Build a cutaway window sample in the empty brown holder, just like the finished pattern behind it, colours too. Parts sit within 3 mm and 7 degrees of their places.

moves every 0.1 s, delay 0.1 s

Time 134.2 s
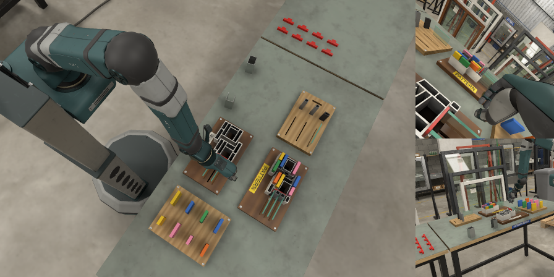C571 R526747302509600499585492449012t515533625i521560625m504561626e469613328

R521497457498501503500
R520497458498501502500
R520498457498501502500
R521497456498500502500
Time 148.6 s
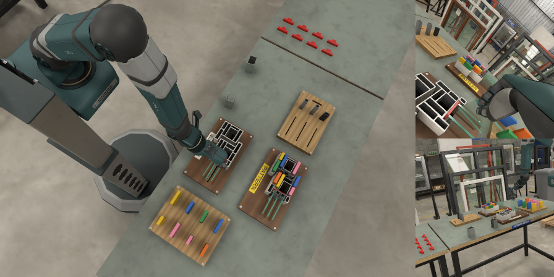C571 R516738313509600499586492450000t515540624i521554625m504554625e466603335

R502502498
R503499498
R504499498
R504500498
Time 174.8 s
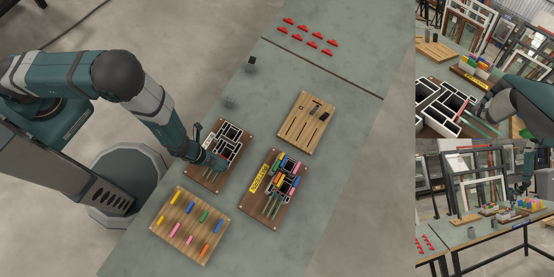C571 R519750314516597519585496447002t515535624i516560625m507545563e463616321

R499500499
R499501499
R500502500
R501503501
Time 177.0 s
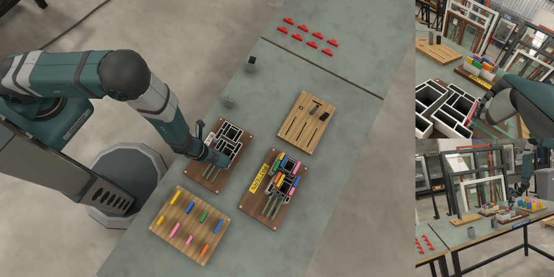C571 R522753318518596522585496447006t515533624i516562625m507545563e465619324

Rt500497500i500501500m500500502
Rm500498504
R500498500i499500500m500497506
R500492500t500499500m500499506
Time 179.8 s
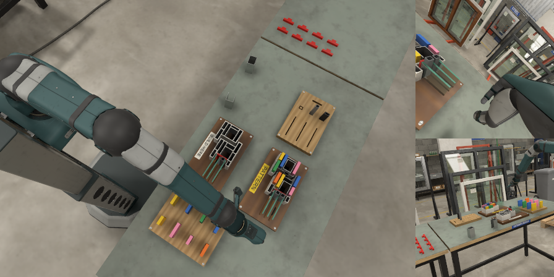C571 R544744254500600500585500448010t515529624i515565625m507544574e460634300

B533500500
B539500500
B545500500
B551500501
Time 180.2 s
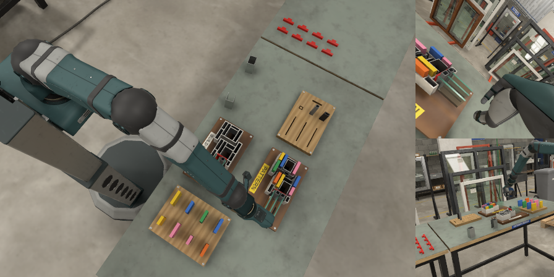C571 R553744267500600500585500448010t515529624i515565625m507544574e468634311

B557500501
B561500500
B564500500
B567500500
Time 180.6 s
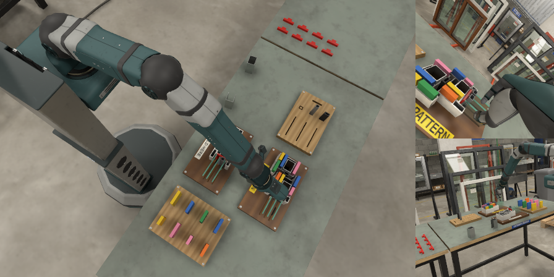C571 R566744289500600500585500448010t515529624i515565625m507544574e480634332

B569500500
B571500500
B571500501
B571500501
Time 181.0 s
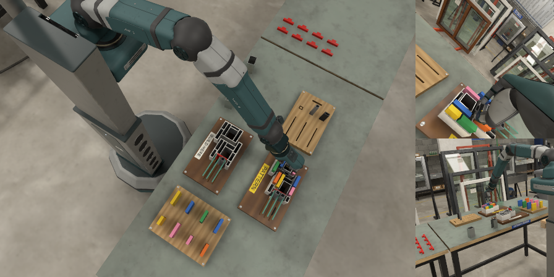C571 R582744315500600500585500448010t515529624i515565625m507544574e496634358

B570500500
B568500500
B565500500
B561500500
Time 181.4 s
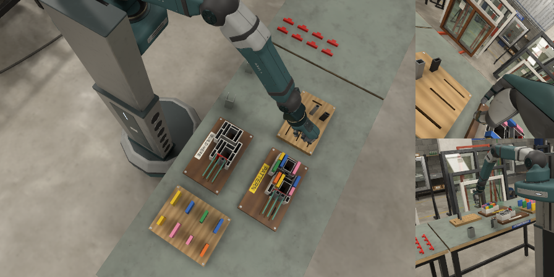C571 R598744341500600500586500448010t515529624i515565625m507544574e512634384

B556500500
B552500500
B547500500
B540500500
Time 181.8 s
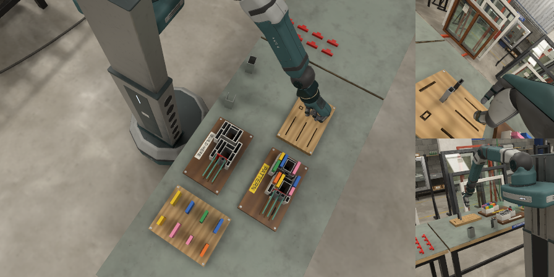C571 R612744364500600500586500448010t515529624i515565625m507544574e528634410

B534500501
B527500500
B520500500
B512500500
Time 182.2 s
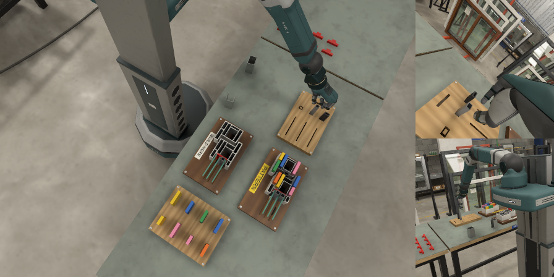C571 R618744374500600500586500448010t515529624i515565625m507544574e534634419

hold
hold
hold
hold
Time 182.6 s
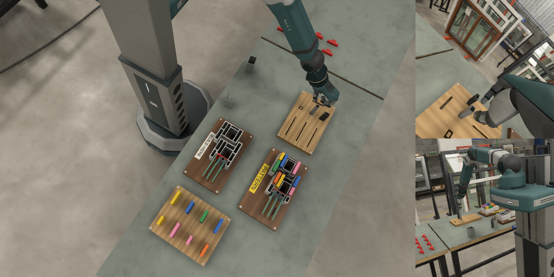C571 R619744376500600500586500448010t515529624i515565625m507544574e535634422

hold
R501512500t500494500i500506500
R502523499500501499500
R502523499
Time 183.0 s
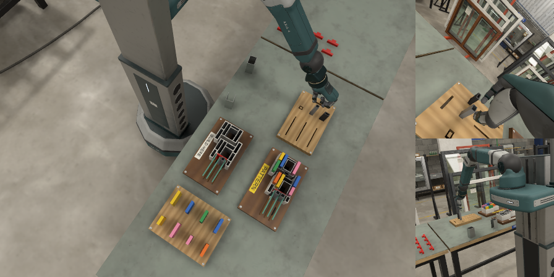C571 R619747376500600500586500448014t515526624i515567625m507544574e536635422

R501517500500500500500
R500509500
hold
hold
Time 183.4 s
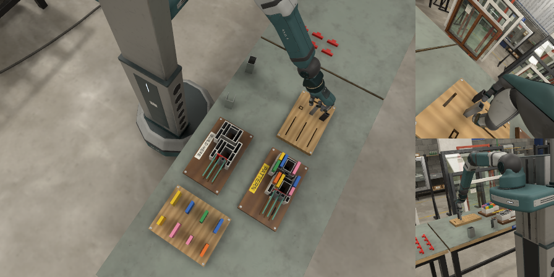C571 R620753375500600501585500448019t515523624i515571625m507544574e537642421

hold
Rt500505500i500495500
hold
Rt500505500i500495500
Rt500504500i500495500
Rt500504500i500495500
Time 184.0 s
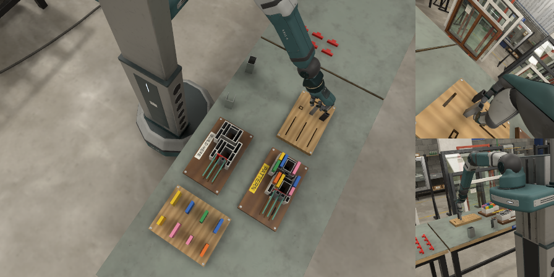C571 R620753375500600500585500448012t515528624i515566625m507544574e537642421

Rt500504500i500495500
Rt500504500i501494500
Rt500504500i501494500
Rt500500499i500498500
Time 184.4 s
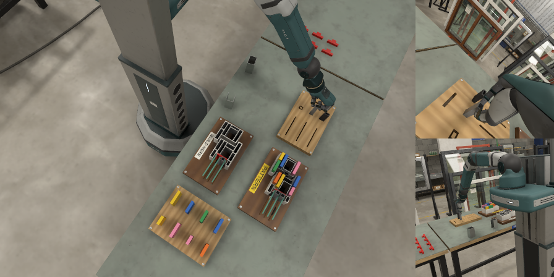C571 R620753375500600500585500448005t515532624i515560626m507544574e537642421

Rt501506498i501494497m500500499
Rt501512496i502488495m500500497
Rt502516495i503485494
R500496500i502487495m500500497
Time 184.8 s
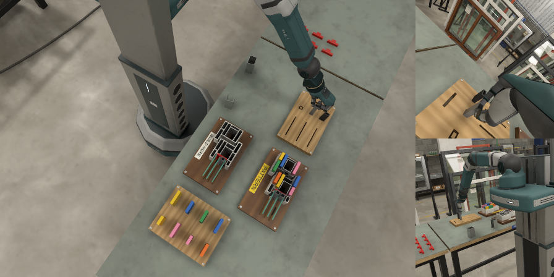C571 R620753375500600500585500448004t515532624i516558625m507544573e537642421

R500489500t501515495m500500497
R500480500i502486495m500500497
R499474500m500500497
R499468501
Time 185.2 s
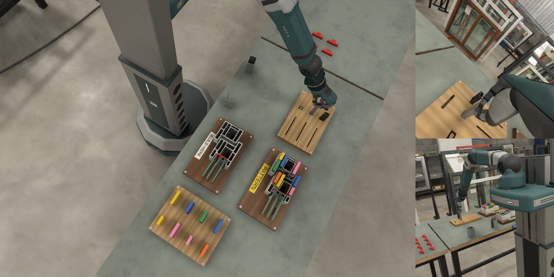C571 R620747375501600500585500448003t515533624i516558625m507544569e536636421

R499461503m500500497
R495463513502500502500
R488475528505501504500
R484487538506501504500t502514496m500500497
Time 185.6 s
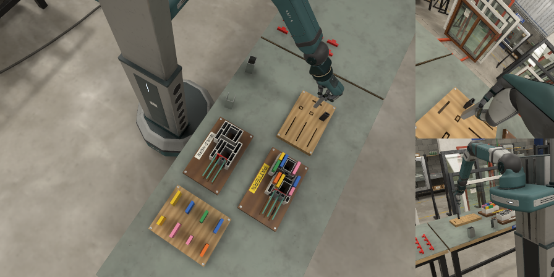C571 R619734378500600502585501448003t515534624i516558625m507544566e533625424

R482494543507501505500
R482497544507500506500
R482498545506500506500
R482498545506500506500
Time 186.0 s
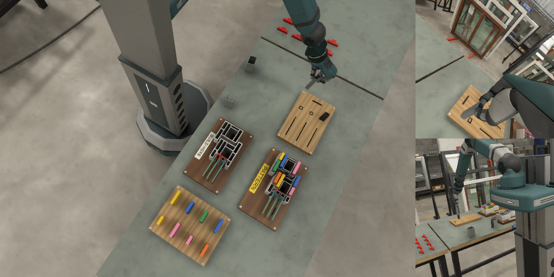C571 R611730396493599511584511448003t515534624i516558625m507544563e531613431

R482498546506500506500
R482498546506500507500
R482498546506499507500
R483497546505499507500
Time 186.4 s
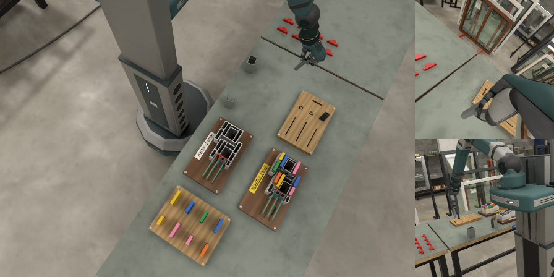C571 R603729416485597520583523449003t515534624i516558625m507544563e530606438

R482497546505499507500
R486498535503499505500
R494499517
hold
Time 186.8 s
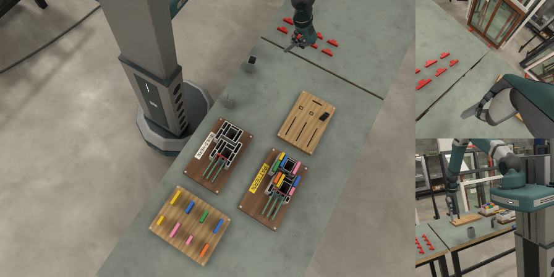C571 R595727434477594525581533452003t515534624i516558625m507544563e528600446

R501500501501500501500
hold
hold
B498500500
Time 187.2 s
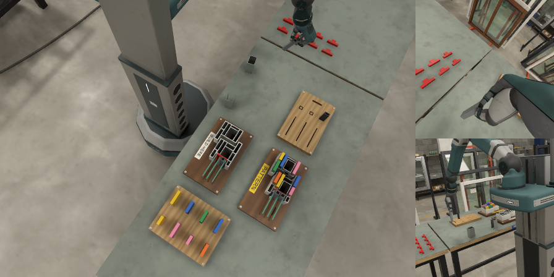C571 R595727435475593526581534452003t515534624i516558625m507544563e528600447

B493500500
B486500500
B478500500
B470500500
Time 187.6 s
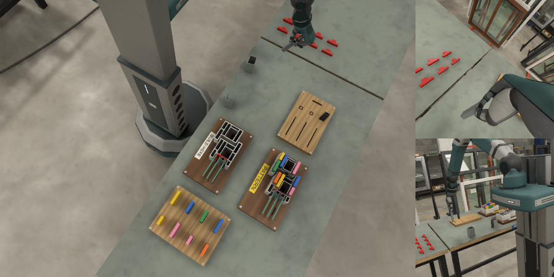C571 R593727432475593526581534452003t515534624i516558625m507544563e527600444

B462500500
B456500500
B451500500
B445500500
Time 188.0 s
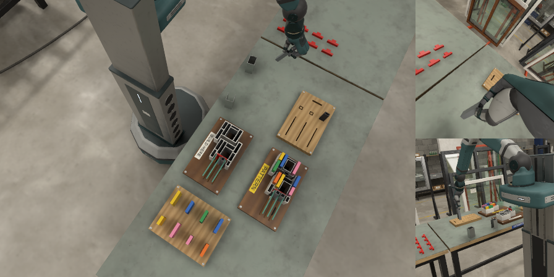C571 R584727416475593526581534452003t515534624i516558625m507544563e516600426

B440500500
B437500500
B434500500
B432500499
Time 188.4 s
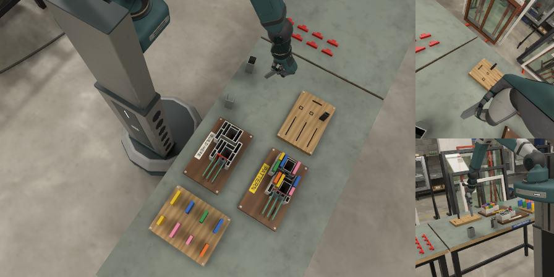C571 R571727397475593526581534452003t515534624i516558625m507544563e505600408

B430500499
Rt503514495i502486495m500501500 B429500500
B429500500
B431500500
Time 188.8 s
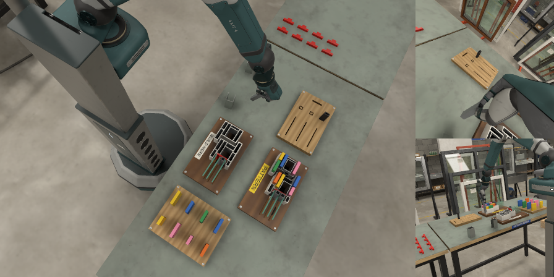C571 R555727370475593526581534452003t516534624i516558625m507544563e489600382

B434500500
B436500500
B440500500
B445500500
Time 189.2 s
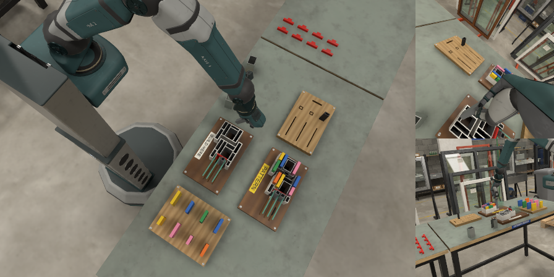C571 R540727345475593526581534452003t517534624i516559625m507545563e474600357

B450500500
B456500500
B463500500
B470500499
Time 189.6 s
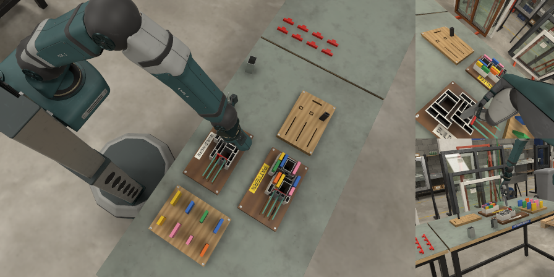C571 R528727326476593526581534452003t517534624i516559625m507545563e462600338

B476500499
B484500500
B492500500
hold
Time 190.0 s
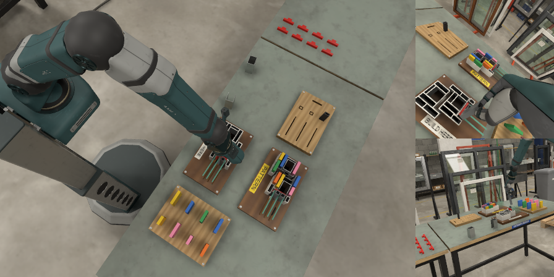C571 R522727316476593526581534452003t517534624i516559625m507545563e456600329

Rt500513496
hold
R500500499500500500500
hold
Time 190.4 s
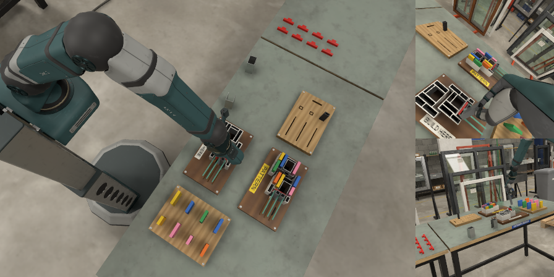C571 R522727316475593526581534452003t516534624i516559625m507545563e456600328

hold
hold
B496500500
B486500501
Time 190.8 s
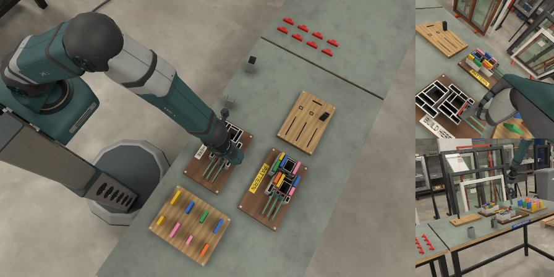C571 R523727316475593526581534452003t516534624i516558625m507545563e456600328

B479500501
B483500501
hold
hold
